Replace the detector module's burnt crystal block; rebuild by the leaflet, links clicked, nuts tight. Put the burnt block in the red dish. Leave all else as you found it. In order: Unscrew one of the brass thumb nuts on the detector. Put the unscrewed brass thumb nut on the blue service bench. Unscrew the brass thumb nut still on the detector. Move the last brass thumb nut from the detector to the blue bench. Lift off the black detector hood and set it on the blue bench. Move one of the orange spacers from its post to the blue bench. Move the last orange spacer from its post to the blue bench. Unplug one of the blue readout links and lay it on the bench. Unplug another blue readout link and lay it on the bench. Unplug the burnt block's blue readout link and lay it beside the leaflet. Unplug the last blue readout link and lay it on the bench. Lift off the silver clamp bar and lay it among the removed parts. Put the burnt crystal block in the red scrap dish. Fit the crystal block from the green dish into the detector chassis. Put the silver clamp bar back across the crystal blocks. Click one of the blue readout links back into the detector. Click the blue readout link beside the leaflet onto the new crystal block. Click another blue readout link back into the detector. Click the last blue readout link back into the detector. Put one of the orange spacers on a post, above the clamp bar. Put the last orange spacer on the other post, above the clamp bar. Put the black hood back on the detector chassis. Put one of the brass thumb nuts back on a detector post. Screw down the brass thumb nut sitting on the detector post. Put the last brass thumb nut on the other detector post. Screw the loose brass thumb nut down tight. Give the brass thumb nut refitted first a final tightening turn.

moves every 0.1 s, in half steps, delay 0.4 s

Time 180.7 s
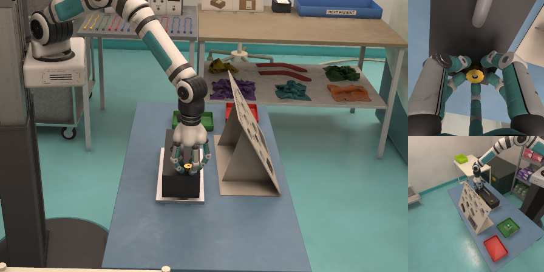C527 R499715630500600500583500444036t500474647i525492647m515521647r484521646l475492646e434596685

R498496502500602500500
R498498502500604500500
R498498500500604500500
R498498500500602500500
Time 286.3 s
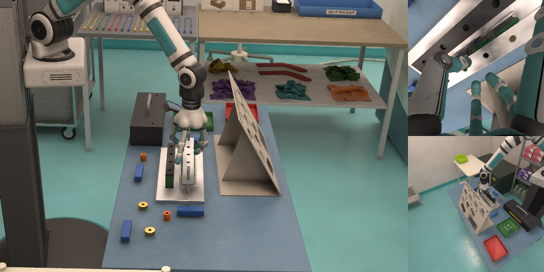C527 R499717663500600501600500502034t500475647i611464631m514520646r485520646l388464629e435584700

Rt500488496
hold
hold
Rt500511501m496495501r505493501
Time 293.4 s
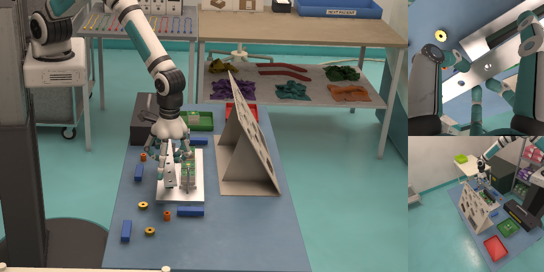C527 R484708627500600501599500512034t500473633i590470645m513521632r487521632l400468640e425587684

R477574448498492500500
R483580466498494500500
R492568484
R496550498498498498500r498489494
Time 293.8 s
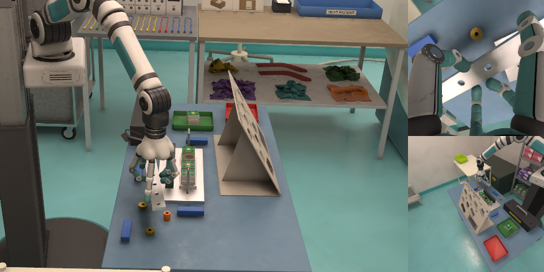C527 R474716605500600501598500519035t500473633i590471645m513521632r486520633l400468640e423598673

R498530504
R498518502
hold
hold
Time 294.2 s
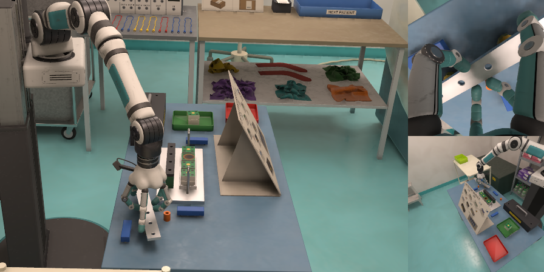C527 R471733596499600500597500523035t500473633i590470645m514520633r486520633l400468640e423612666

Rt500512492m499492496r502493496
R498504502t500506496m500496498r500496498
Rt500499500m500499500r500499500
R498504502500502500500m501500500r499500500
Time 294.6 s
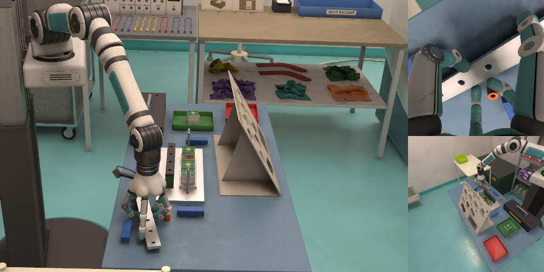C527 R471737596500600500597500524035t500473633i590470645m515521633r486520633l400468640e424615665

Rm501501500r499501500
R498502504500498500500t500498501
Rt500497500m502502500r498502500
R500494504500500500500t500494500i504499498m504505500r496505500l498499498
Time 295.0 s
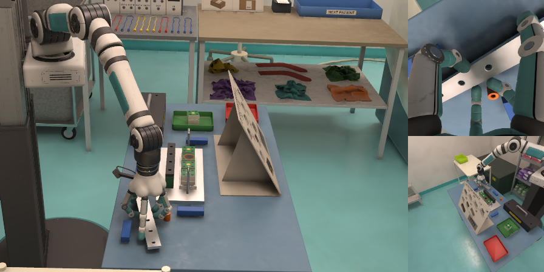C527 R471737596500600500597500524036t500473633i590471645m515521633r486521633l400468640e424615665

R500478502500502500500t500496500i513496492r497504500l494498495
R500456502t500499500i518494488m502502500r498502500l493498495
R502428512500502502500i517495488l491497492
R506410524500504504500t500502500l493497494
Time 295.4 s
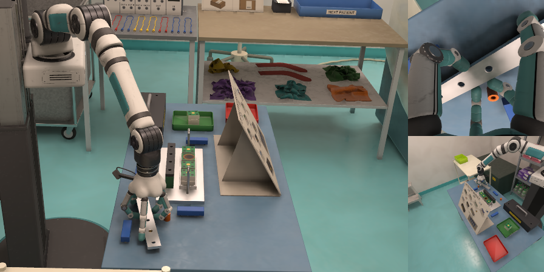C527 R470738596500600500597500524040t500471633i590471645m516522633r485522633l400468640e424616665

R517410546500506504500i507498495l494498495
R525424568500508506500
R531444585500508506500i502499498
R538464595500508506500
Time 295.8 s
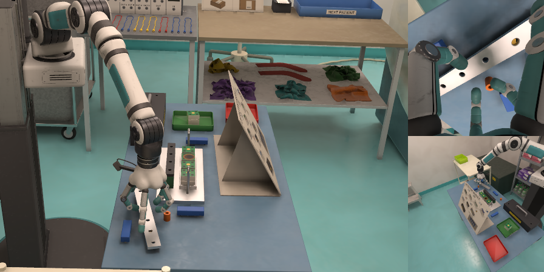C527 R471729597499600500597501523048t500467633i605466635m519526633r482525633l393466635e423609667

R538480599500508508500i502499498
R538490601502508508500
R538494601502508506500
R540496601500508506500i501500499
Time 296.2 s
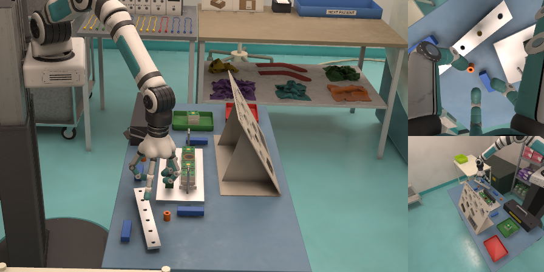C527 R475714608496600499598504518047t500469633i612464630m519526633r482525633l388463630e424594677

R540498603500508506500
R538498603500508506500
R536498601500508506500
R536502597500506504500i502499498
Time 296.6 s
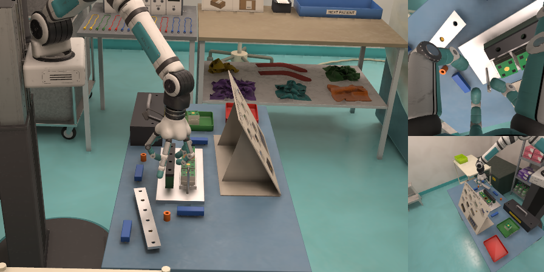C527 R485710633490600500599510511047t500469633i613463629m519526633r482525633l388464630e429588688

R529516580500504504500
R521530558500504502500
R511534530i501500499
R500528510
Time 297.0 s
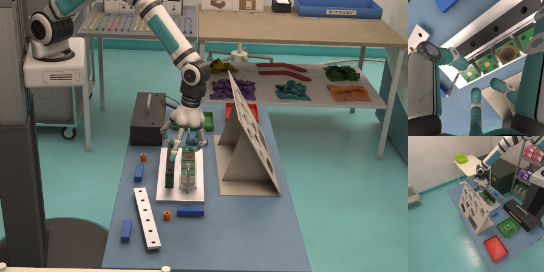C527 R494710656485599500599515505047t500469633i611464631m519525633r482525633l388464630e435585698

R498514500500500500500
R498504500
hold
Ri502499498
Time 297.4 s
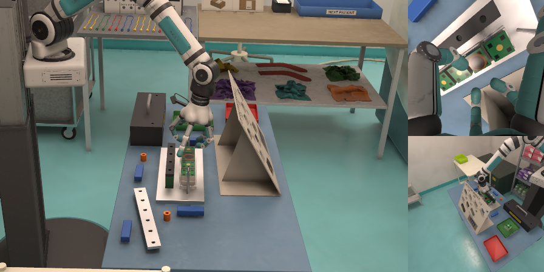C527 R499715669483599499599517502047t500469633i613463629m519525633r482525633l388464630e440588703

hold
Rt500493506m504505506r496506506
Rt500476514m514520514r485520514
Rt500456515m524534515r475534515
Rt500453507m529540507r471539507
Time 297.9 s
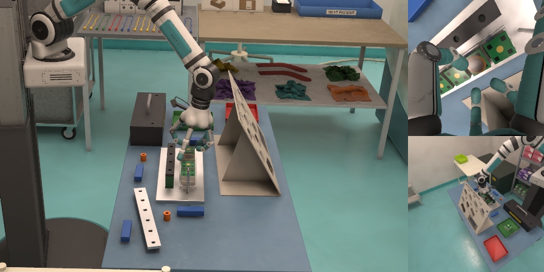C527 R499718669483599499599517502047t500469633i611464631m519525633r482525633l388464630e441589703

Rt500464500m520527501r481527501
Rt500482497m512516497r488516497
hold
hold
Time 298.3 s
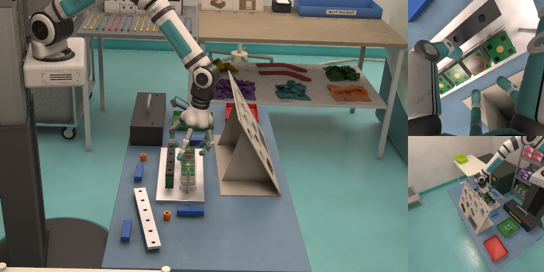C527 R499718669483599499599517502075t500454644i613463629m527537643r473537643l388464630e441589703

Rt500504500m498498499r502497499
Rt500519504m491488504r509488504
Rt500529506m485480506r515480506
Rt500528504m485480504r515480504
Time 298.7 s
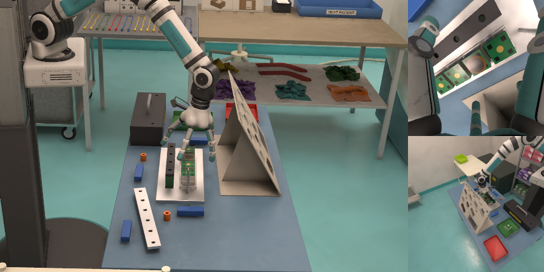C527 R499718669483599499599517502158t500410647i613463629m552571647r448571647l388464630e441589703

Rt500520501m486481502r514481502
Rt500513499m490486500r510486500
Rt500511497m492489498r508489498
Rt500511496m494492498r506492498
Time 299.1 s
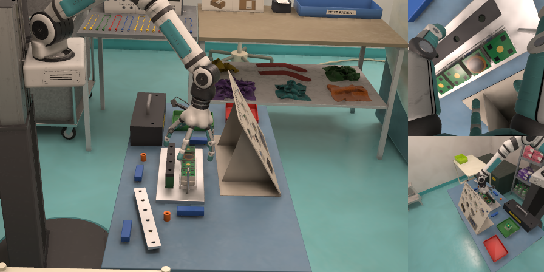C527 R499718669483599499599517502135t500427650i613463629m545562650r455562650l388464630e441589703

Rt500509496m495493497r505493497
Rm496493497r505494497
Rm497495497
Rm498497498r502497498
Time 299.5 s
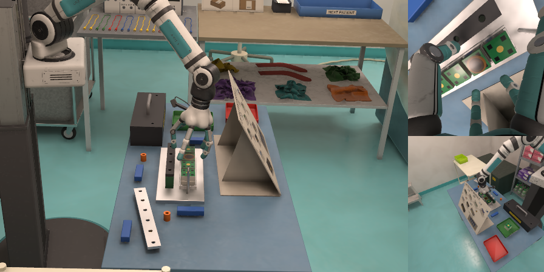C527 R499718669483599499599517502087t500450651i613463629m531542651r469542651l388464630e441589703

R498502502t500503500m497497499r502496499
R498518502t500504499i499500500m498497499r502496499
R498534500t500517494i497501502m491488495r509488495l501500501
R498538500t500502500i499500500m499498500r501499500l499500499
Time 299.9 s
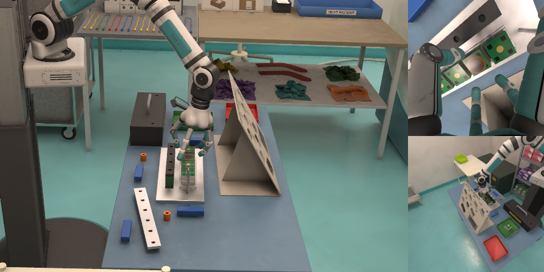C527 R499718669483599499599517502068t500459647i613463629m525534648r475534648l388464630e441589703

R498534500t500509497i501500499m495494498r505494498l501500500
R498526500t500493503i506498494m503504502r497504502l499500499
R498520502l497499497
R500512502t500494502i504499496m503504502r497504502l498499498
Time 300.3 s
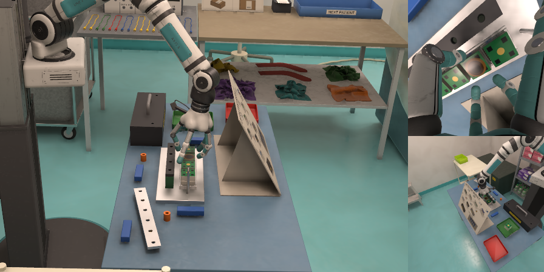C527 R499721669483599500599517502060t500462646i612464630m523531646r477531646l388464630e442592702

Ri504499496l496499496
Rt500499500l497499497
Ri504499496
Rt500502500i503499497m499499500r501498500l498499498
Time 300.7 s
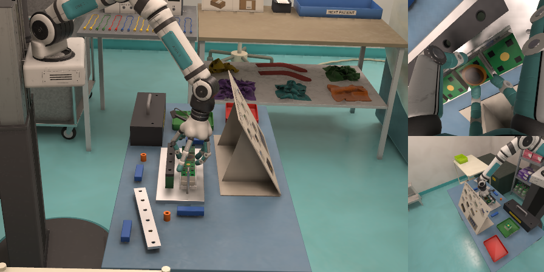C527 R499729669483599500599517502053t500465646i609464632m520528646r480528646l390464632e445596701

Rt500505500m497496500r503495500
Rt500508500m495493500r505493500
Rt500510500m494491500r503496500
R498498500500502500500t500499500m497496500r504495500
Rt500505498m498497498r503496498
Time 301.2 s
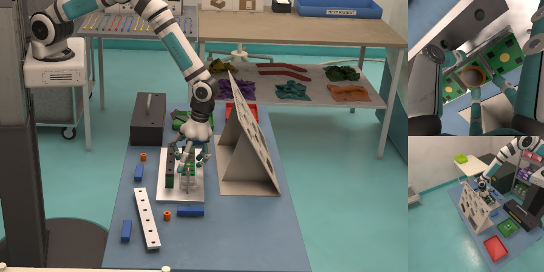C527 R499730669483599499599517502058t500462647i610465632m522530647r478530647l389464631e445596701

Rt500515493i501500499m493491494r507489494l501501501
Rt500524489i498501502m490485491r511484491l504501504
Rt500526487i495501504m490484491r511483490l507502506
Ri494502504m492483492r510482491l507502506
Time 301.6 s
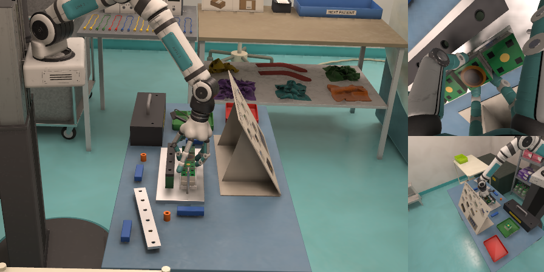C527 R499729669483599500599517502047t500467648i609465632m518525648r482525647l389464631e445596701

R498494500i494502504r508482491l506502505
R498478500i494502504r507481491l505502504
R498456502i493502504
R498426502
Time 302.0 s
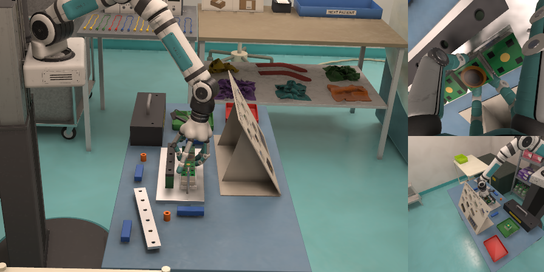C527 R499730669483599500599517501042t500469647i607465634m515524645r485524646l391465633e445596701

R498402504i493502504m494482491
R492402526500510498500i493502504m494481491r506480490l501500501
R487418552500520498500
R481442578500524498500
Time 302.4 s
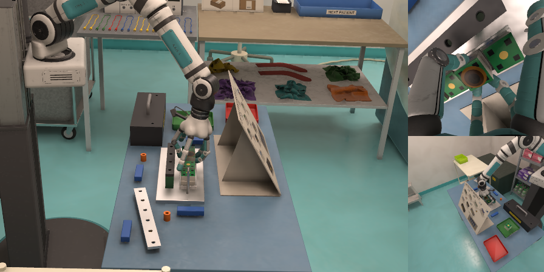C527 R499727669483599500599517501042t500469646i600468639m515524646r485524646l398467639e443593702

R478464594500526498500
R478482604500528498500m495481492r505480491
R480490604500528498500
R484494606500530500500m496480491r505479490
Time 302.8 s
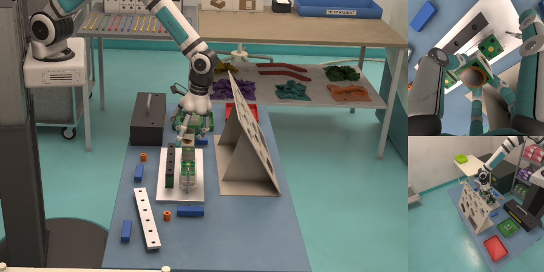C527 R498706675484599501599516494042t500469646i591470644m514524646r485524646l400467640e435580708

R490496606500532500500
R496498606500532498500
R504496606502534498500m497480491r504479491
R512496604502534498500
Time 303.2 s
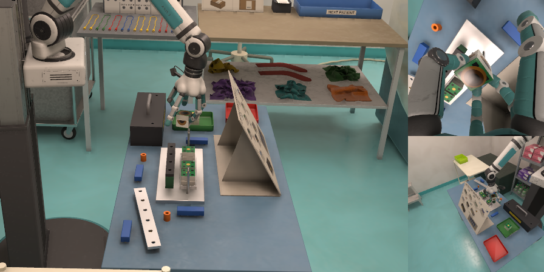C527 R494701697487599503595513473042t500469646i590471645m514524646r485523646l401467640e429572718

R524498602502534498500
R536498599502534498500
R546496593502534500500m498480492r503479491
R557496587502536500500
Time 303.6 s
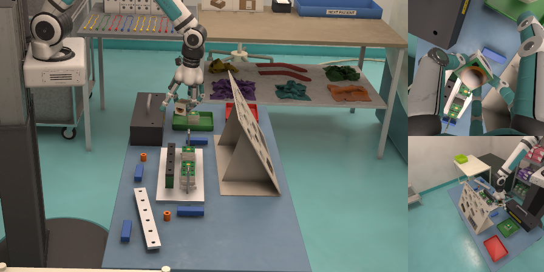C527 R493701718488599505587512453042t500469646i590471645m515523646r485523646l401467640e427569728

R567496581504536498500
R575496575504534498500r502479491
R579496567502532500500
R585498561504532500500
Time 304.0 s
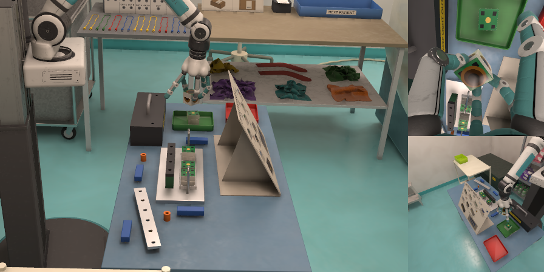C527 R499702741491599508572512432041t500469646i590471645m515523646r485523646l401467640e430571736

R587502557504532500500m499480491r501479491
R589510553504530500500
R589520551502528498500
R583538545502526498500
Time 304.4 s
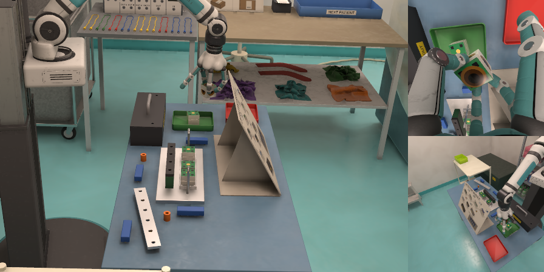C527 R517701761494599511548513413042t500469646i590471645m515523646r485523646l401467640e439579743

R571554537504524500500m500480492r500479491
R548566523504522500500
R528570510502518498500
R510554502
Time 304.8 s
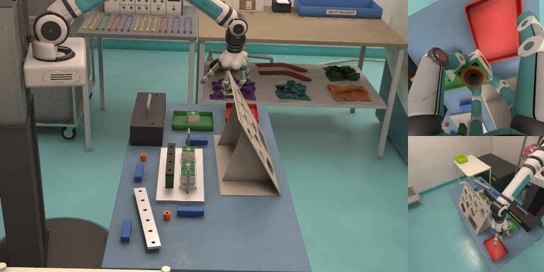C527 R537704774496599514526515405042t500469646i590471645m515523646r484523646l401467640e451595749

R502532498502502498500m501480492r500479491
R498512496
hold
hold
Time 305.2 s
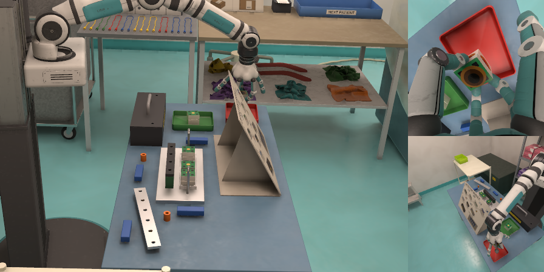C527 R549719781498599516510516402042t500469646i590471645m515523646r484523646l401467640e459615752

Rm502480492r499479491
hold
hold
R500496496
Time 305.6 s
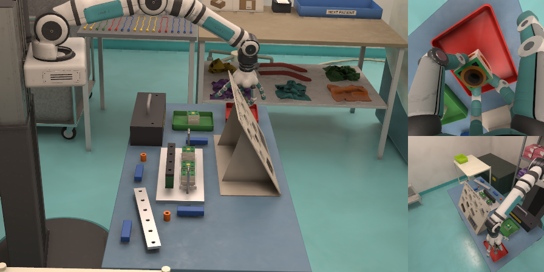C527 R549724781498599517509517402042t500469646i590471645m515523646r484523646l401467640e460618752

R500494494m503480492r498479491
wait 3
R498510500498500498500m504480493r497479492
R498524500496500498500
R496528500496500498500
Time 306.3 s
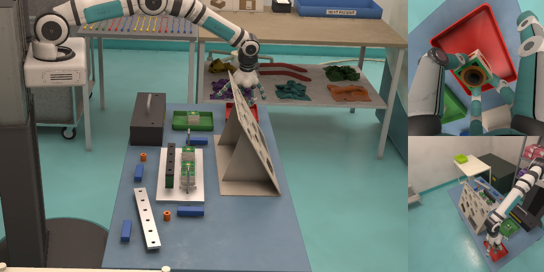C527 R550724780498599517509517402042t500468647i590471645m515523646r484523646l401467640e460618752

R498524500
R498518498
R498512498
R498504498t500525487m504480492r496479492
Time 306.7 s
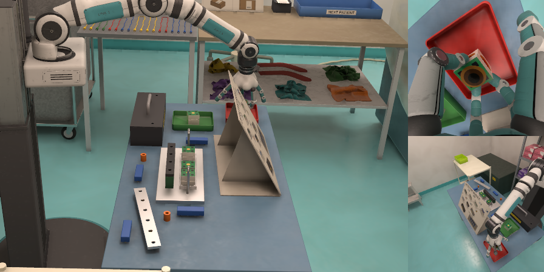C527 R550728780499599515509515401042t500468647i590471645m516523646r484523646l401467640e460620752

hold
hold
R498500498t500513495m501491497r500490497
Rt500501500m500500501r501500500
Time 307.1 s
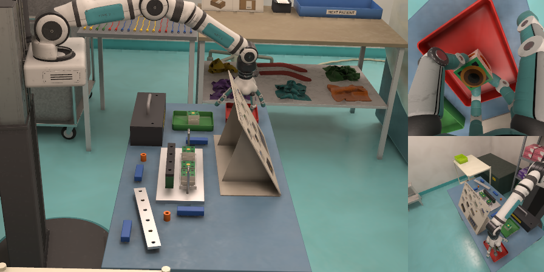C527 R550732781500599514509514401042t500468647i590471645m516523646r484523646l401467640e461623753

Rt500499500m500501500r500501500
Rm501501500r499501500
Rt500500499r498500500
Rt500500499m502501500r498501500
Rt500496500i501500499m505504500r496504500l499500499
R498496498t500495500i512496493m507506500r494506500l493498495
R498480498i515495491m505505500r496505500l492498494
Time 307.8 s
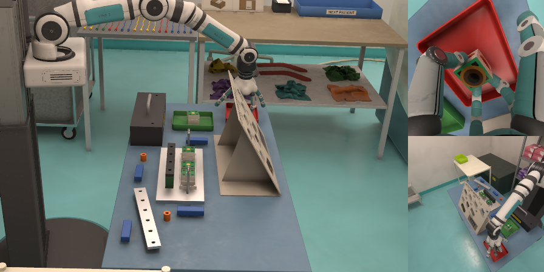C527 R550732781500599514509514401045t500466647i590471645m516524646r484524646l401467640e461623753

R498460498t500499500i515495490m502503500l492497493
R498444498t500502500i512496491
R490438496500494500500i509497493l496499497
R458454483496458500500i506498495
R421474467494420498500
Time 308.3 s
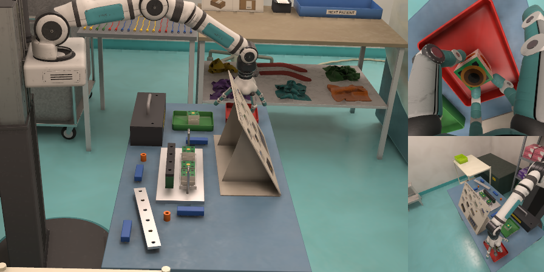C527 R550732781500599514509514401056t500462647i596469642m521528646r479528646l397466638e461622753

R405488462494408500500l496499497
R407494462494408502500i501500499l496499497
R411498463498408504500l496499496
R411498465498408506500l497499497
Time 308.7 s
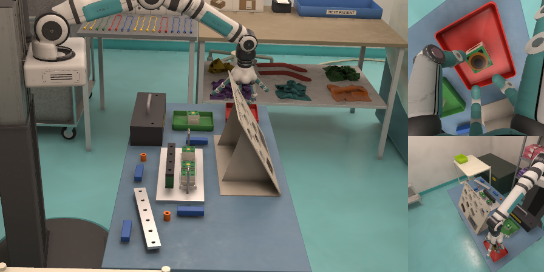C527 R546720779498599513523513404058t500463647i611464631m522530646r478530646l393465635e458611752

R409500464500410508500i502499498l497499497
R409500464502414508500
R419506467502428508500
R436514473502446508500i501500499
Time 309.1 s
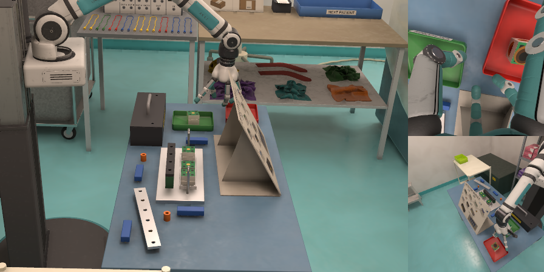C527 R526718771492600506580510441058t500463647i611464631m522530646r478530646l390465632e450595750

R462522485500468506500l497499497
R488524492500488502500
R496518498
hold
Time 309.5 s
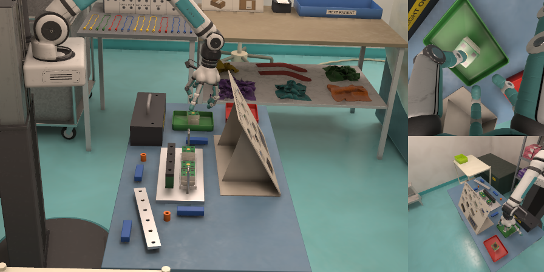C527 R506719764486599499599514501058t500463647i613463629m522530646r478530646l389464631e444586749

hold
R498516498
R500534500
R502538500
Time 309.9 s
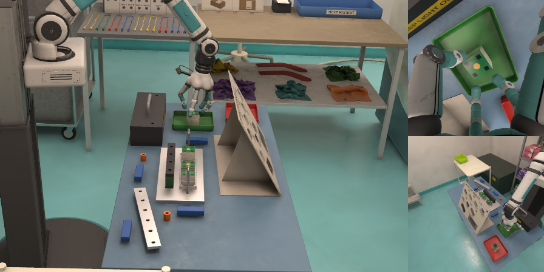C527 R502724762483599497597517516058t500463647i613463629m522530646r478530646l388464630e445587749

R500530498
R498514498
R498502498
R498498498
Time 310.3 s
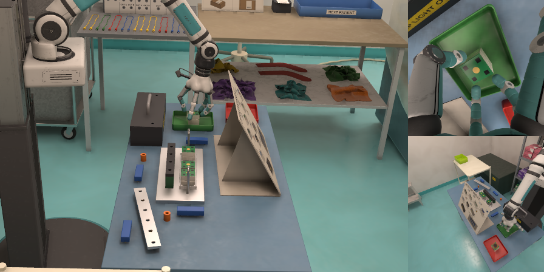C527 R501727762483599497597517515058t500463647i613463629m522530646r478530646l388464630e447589750

hold
Rt500502500m500499500r501499500l499499499
Rt500505500m498496500r503496500
Rt500508500m495494500r505493500
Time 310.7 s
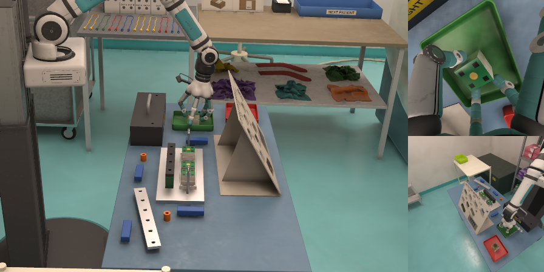C527 R502732762483599497597517515058t500463647i613463629m522530646r478530646l388464630e448592750

Rt500510500m494492500r506491500
Rt500502499m499500500r500499500
Rt500510495i497501503m497495497r504494496l502501501
Rt500518490i494502505m493488493r508488492l505502504
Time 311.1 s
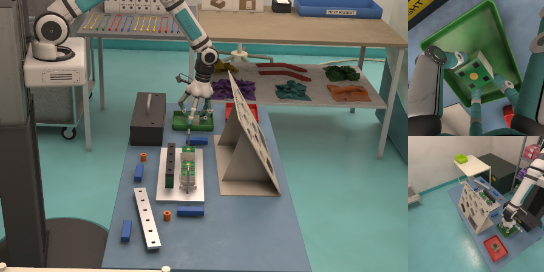C527 R502732762483599497597517515053t500466647i613463629m521528646r480528646l388463630e448592750

Rt500523488i494502505m490484491r511484490l506502505
Rt500521489i494502505r509485492l506502505
Rt500522489i494502505m491484492r508483492l506502505
Ri494502505m492483492l506502505
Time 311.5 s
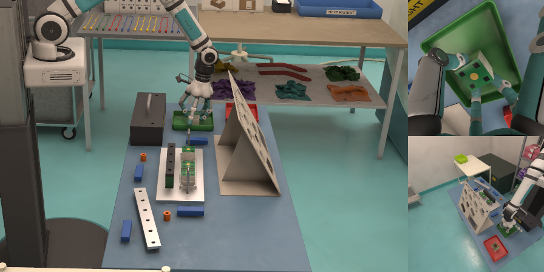C527 R502732762483599497597517515046t500469646i612464630m518526646r482525646l389464631e448592750

Ri494502504l506502504
Ri494502504m493483492r507483492l506502504
Ri495502503l507502504
Ri494502504r506482492l507502504
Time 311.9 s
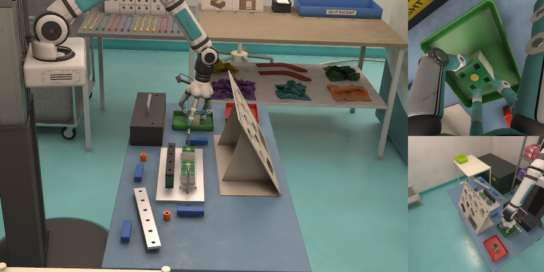C527 R502732762483599497597517515043t500470645i604466636m516525645r485525645l396466636e448592750

hold
Ri496501502m494482492l505502503
hold
hold
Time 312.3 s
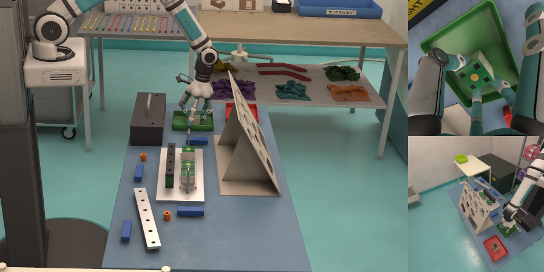C527 R502732762483599497597517515043t500470646i598468641m516525645r485525645l402468641e448592750

Ri498501501m495482492r505482492l502501501
hold
hold
Ri507498495r504481492l493497495
Ri509497494l491497494
